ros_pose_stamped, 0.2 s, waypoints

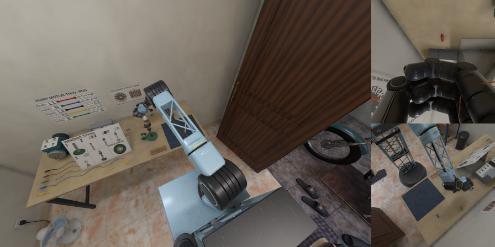R 966 272 193, 25 69 -68, -97 22 -12, 0, tips 0 9 157, 30 -25 123, 0 -18 118, -30 -25 119. Base. Camera 9 172 1091, 57 -26 -78, -42 -91 0
pose: {position: {x: 0.9664, y: 0.2717, z: 0.1930}, orientation: {x: -0.590, y: 0.703, z: 0.200, w: 0.344}}
gripper: {position: 0.0000}
thumb: {thumb_x: 0.0000, thumb_y: 0.0089, thumb_z: 0.1566}
index: {index_x: 0.0303, index_y: -0.0250, index_z: 0.1235}
middle: {middle_x: 0.0000, middle_y: -0.0183, middle_z: 0.1181}
ring: {ring_x: -0.0303, ring_y: -0.0251, ring_z: 0.1191}
base: {forward: 0.0000, left: 0.0000, turn_left: 0.000}

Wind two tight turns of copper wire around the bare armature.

pose: {position: {x: 0.9518, y: 0.2846, z: 0.1961}, orientation: {x: -0.718, y: 0.582, z: 0.132, w: 0.360}}
thumb: {thumb_x: 0.0000, thumb_y: 0.0177, thumb_z: 0.1491}
index: {index_x: 0.0303, index_y: -0.0250, index_z: 0.1234}
middle: {middle_x: 0.0000, middle_y: -0.0233, middle_z: 0.1172}
ring: {ring_x: -0.0303, ring_y: -0.0250, ring_z: 0.1191}
base: {forward: -0.0001, left: 0.0000, turn_left: 0.000}
